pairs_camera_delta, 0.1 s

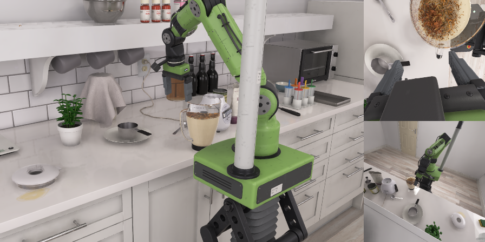R -14 -101 1451, 6 88 47, 73 28 -62, 94. Camera 596, 2 -95 -32

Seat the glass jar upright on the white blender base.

position x=+13 y=+16 z=-22 rotation rx=-4.1 ry=+11.3 rz=+3.9
